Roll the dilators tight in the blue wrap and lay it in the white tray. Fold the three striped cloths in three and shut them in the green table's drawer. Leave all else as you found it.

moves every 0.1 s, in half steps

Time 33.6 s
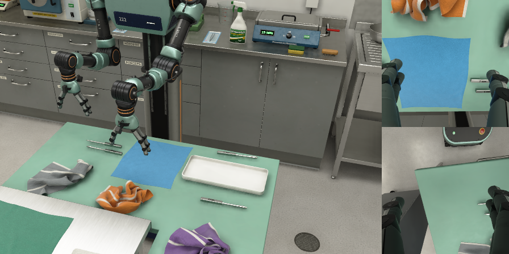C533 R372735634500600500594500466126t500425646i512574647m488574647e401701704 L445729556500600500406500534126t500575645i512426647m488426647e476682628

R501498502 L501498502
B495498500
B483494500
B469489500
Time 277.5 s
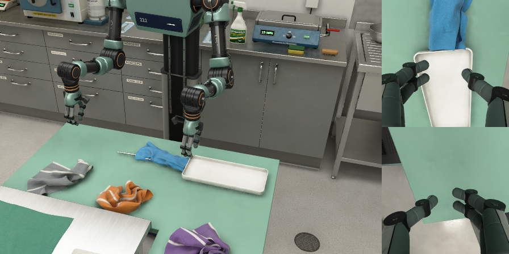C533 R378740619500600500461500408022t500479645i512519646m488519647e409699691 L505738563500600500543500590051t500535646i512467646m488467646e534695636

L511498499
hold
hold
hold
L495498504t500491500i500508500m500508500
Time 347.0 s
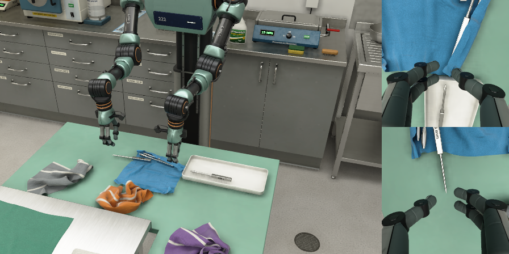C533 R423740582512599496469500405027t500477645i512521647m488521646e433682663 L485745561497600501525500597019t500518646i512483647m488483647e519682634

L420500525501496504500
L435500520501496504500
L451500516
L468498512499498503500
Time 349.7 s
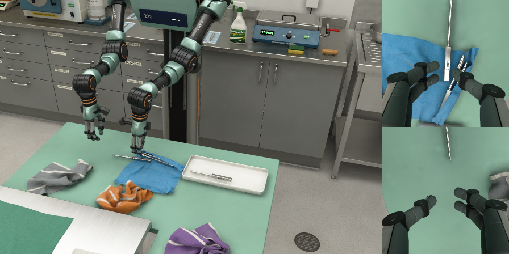C533 R406740591511599496469500405027t500477645i512521647m488521646e415682673 L451745575494600501522500598019t500518646i512483647m488483647e492678644

hold
hold
hold
hold
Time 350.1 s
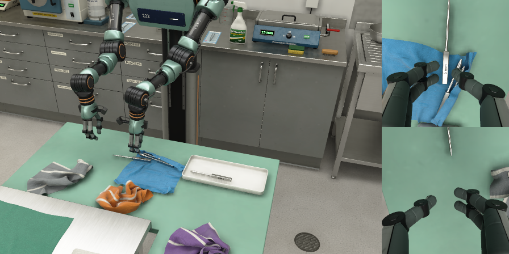C533 R404740592512599496469500405027t500477645i512521647m488521646e414682673 L449745576495600501522500598019t500518646i512483647m488483647e492677644

hold
L500502504
L498506505
R500498504 L497516503499500498500
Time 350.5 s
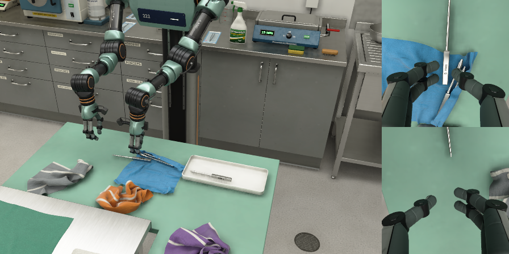C533 R405740592512599496469500405027t500477645i512521647m488521646e415682673 L449746576495600501522500598019t500518646i512483647m488483647e492677644

L498524501499500496500
L500528500
L503530501
L503528503
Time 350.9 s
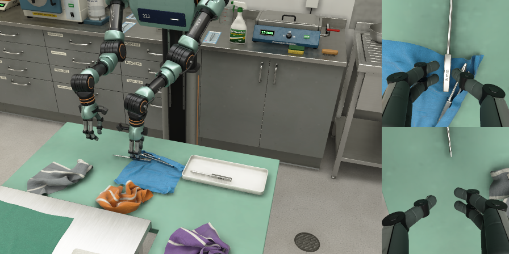C533 R405740592512599496469500405027t500477645i512521647m488521646e415682673 L449753575497600501522500598019t500518646i512483647m488483647e491675642

L503526503
L501520504
L501512504
hold
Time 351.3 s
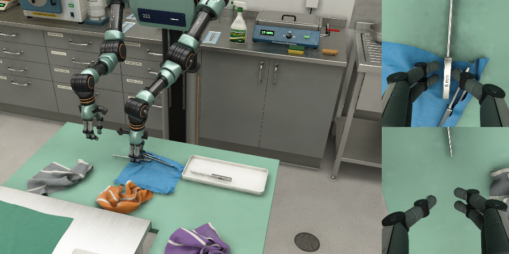C533 R405740592512599496469500405027t500477645i512521647m488521646e415682673 L449758576497600501522500598019t500518646i512483647m488483647e491673639

hold
hold
hold
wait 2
L500496506
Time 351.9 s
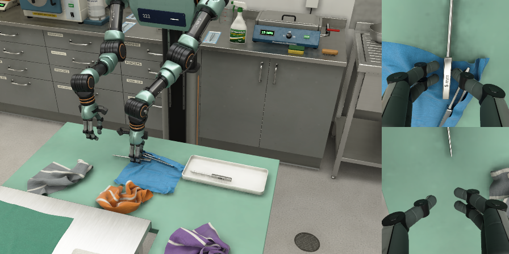C533 R405740592512599496469500405027t500477645i512521647m488521646e415682673 L449757576496600501522500598019t500518646i512483647m488483647e491673639

hold
hold
hold
Lt500496500i500504500m500504500
Lt500495500i500505500m500505500
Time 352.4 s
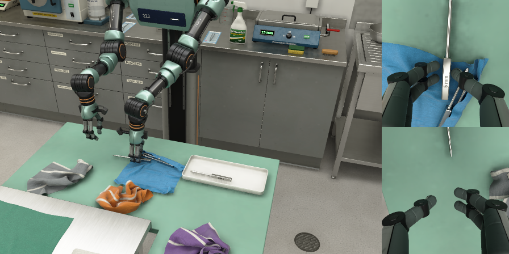C533 R405740592512599496469500405027t500477645i512521647m488521646e415682673 L449757576496600501522500598018t500518646i512483647m488483647e491673640

Lt500495500i500505500m500505500
Lt500495500i500505500m500505500
Lt500499500i500501500m500501500
Lt500492496i500506497m500506497
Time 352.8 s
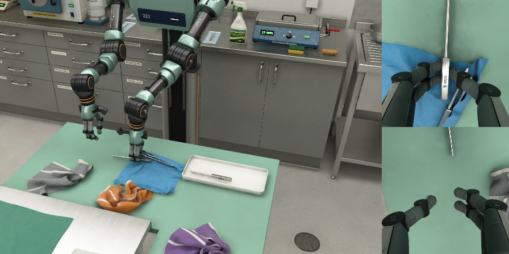C533 R405740592512599496469500405027t500477645i512521647m488521646e415682673 L449757576496600501522500598011t500514646i512487647m488487647e491673640

Lt500484492i500512494m500512494
Lt500479489i500516493m500516493
Lm500516493
hold
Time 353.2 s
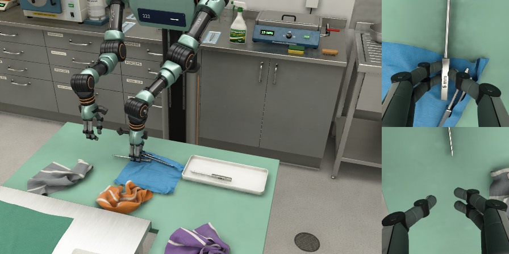C533 R405740592512599496469500405027t500477645i512521647m488521646e415682673 L449757576496600501522500598008t500512645i512488646m488488646e491673640

Li500516493
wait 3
L503490503
L503480501
L504466500
L508454499
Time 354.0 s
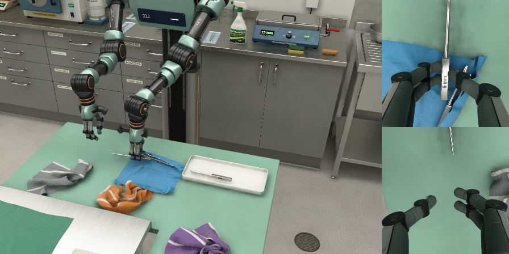C533 R405740592512599496469500405027t500477645i512521647m488521646e415682673 L449754575496600501522500598008t500512645i512488646m488488646e491675641

L518458497500502500500
L530464493499504498500
L551474488
L568478481499504498500
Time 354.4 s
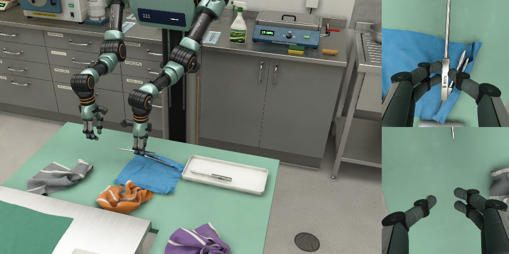C533 R405740592512599496469500405027t500477645i512521647m488521646e415682673 L455747574497600500523500597008t500512645i512488646m488488646e494679644

L585484477
L597486473500504500500
L603490473500504500500
L605492472499504498500
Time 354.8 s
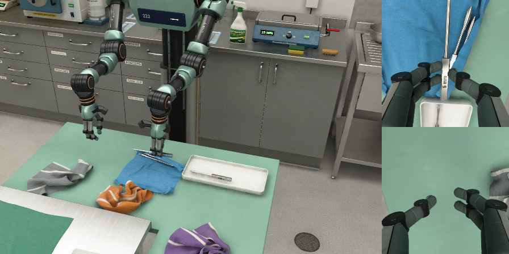C533 R405740592512599496469500405027t500477645i512521647m488521646e415682673 L475744568497600500526500596008t500512645i512488646m488488646e506683642

L598494477
L594496478499502498500
L591498481
L590498484499502498500
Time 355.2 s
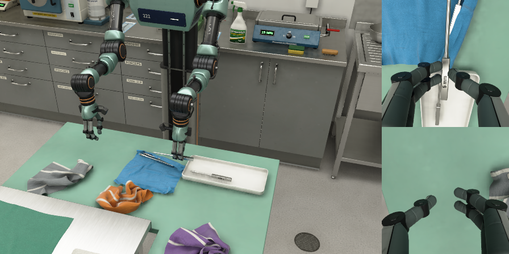C533 R405740592512599496469500405027t500477645i512521647m488521646e415682673 L495744562498600500528500596008t500512645i512488646m488488646e518684639

L591498486
L593500487499502498500
L591502487
L586502490499504498500
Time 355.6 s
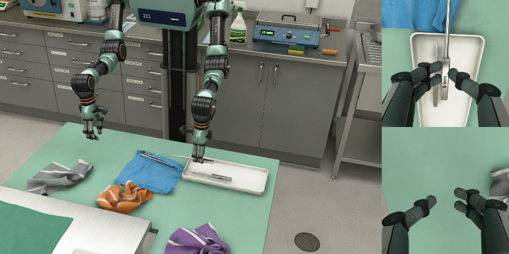C533 R405740592512599496469500405027t500477645i512521647m488521646e415682673 L512744559499600500529500596008t500512645i512488646m488488646e530684637

L577502489
L562506490
L550512492
L535518496
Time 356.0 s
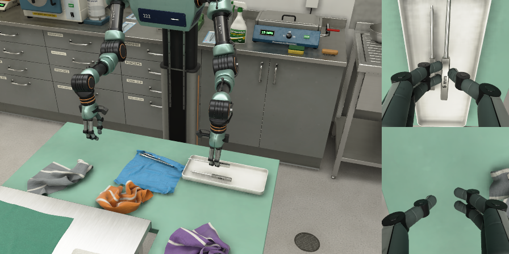C533 R405740592512599496469500405027t500477645i512521647m488521646e415682673 L529747556500600500531500595008t500512645i512488646m488488646e538681636

L519516499
L511512500
hold
L501498502
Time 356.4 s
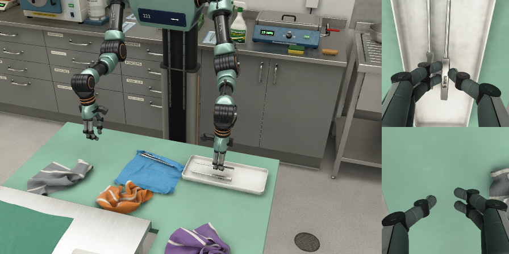C533 R405740592512599496469500405027t500477645i512521647m488521646e415682673 L532750555500600500531500595008t500512645i512488646m488488646e539681635

hold
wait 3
L497496503
hold
L497496503
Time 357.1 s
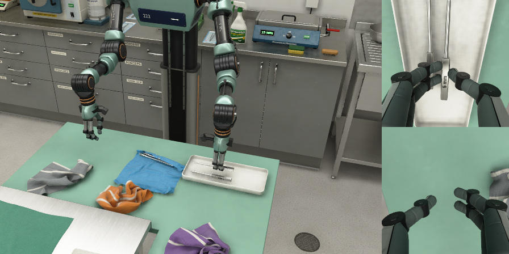C533 R405740592512599496469500405027t500477645i512521647m488521646e415682673 L532750555500600500531500595008t500512645i512488646m488488646e539681635

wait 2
L499496503
L500500506t500482491m500516493
L504506511
L507512512
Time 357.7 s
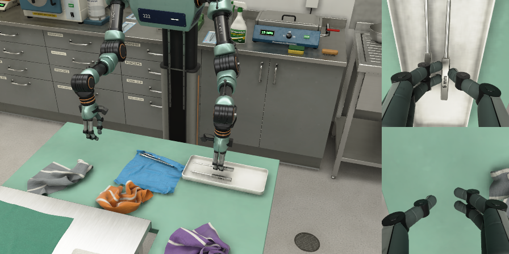C533 R405740592512599496469500405027t500477645i512521647m488521646e415682673 L532751556500600500531500595008t500512645i512488646m488488646e539681635

L503512509
L501514508
L500516506
L500512504
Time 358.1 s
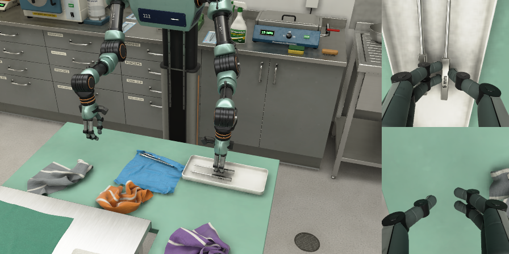C533 R405740592512599496469500405027t500477645i512521647m488521646e415682673 L533755557500600500530500595008t500512645i512488646m488488646e539682636

hold
L499498503
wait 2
L499498503
L499500503
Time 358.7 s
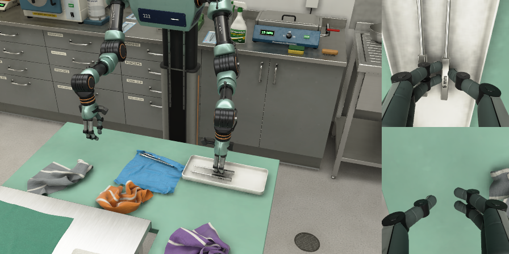C533 R405740592512599496469500405027t500477645i512521647m488521646e415682673 L533756557500600500531500595008t500512645i512488646m488488646e539681636

L499502503
L499502503
L500502504
L500502504
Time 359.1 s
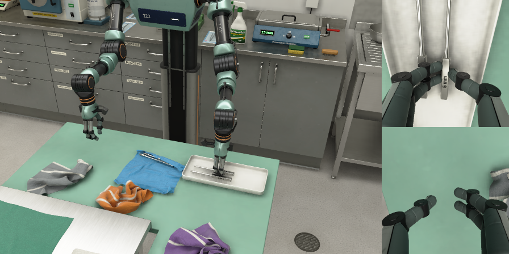C533 R405740592512599496469500405027t500477645i512521647m488521646e415682673 L533757557500600500531500595007t500512645i512488646m488488646e539681635

L499496503
hold
hold
hold
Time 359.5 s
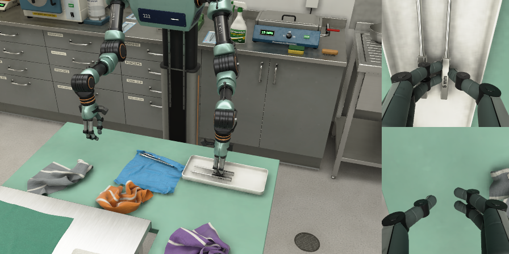C533 R405740592512599496469500405027t500477645i512521647m488521646e414682673 L533757557500600500531500595007t500512645i512488646m488488646e538681635

hold
hold
L500498504t500483492i500514494m500515493
Lt500492497i500507498m500507498
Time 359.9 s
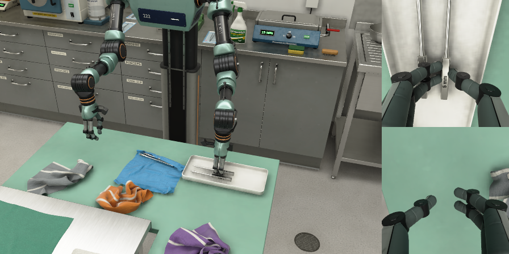C533 R405740592512599496469500405027t500477645i512521647m488521646e415682673 L533757557500600500531500595007t500512645i512488646m488488646e538681635

Lt500501500i500499500m500499500
Lt500502500i500498500m500498500
Lt500503500i500497500m500497500
hold
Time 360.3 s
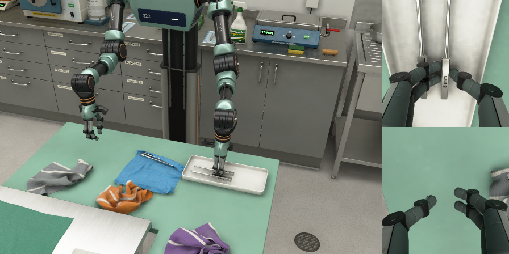C533 R405740592512599496469500405027t500477645i512521647m488521646e415682673 L533757557500600500531500595013t500516645i512485646m488486646e539681635

hold
Li500499500m500498500
hold
Lm500499500
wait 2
L499482503t500501500
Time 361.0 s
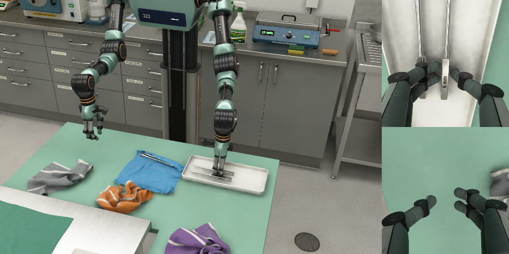C533 R405740592512599496469500405027t500477645i512521647m488521646e415682673 L533757557500600500531500595016t500516645i512484646m488484646e539681636

L499466503i500499500
L501460504
L500464504t500501500m500499500
L499476503
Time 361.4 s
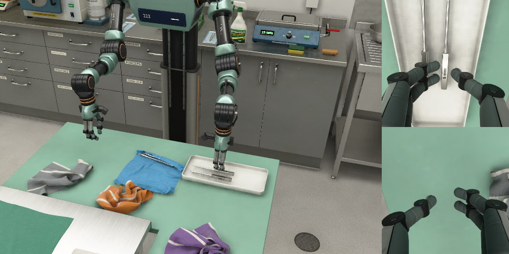C533 R405740592512599496469500405027t500477645i512521647m488521646e415682673 L533750557500600499531500595017t500518645i512484646m488484646e540682637

hold
hold
hold
hold
L492494507502502499500t500505500i500495500m500496500
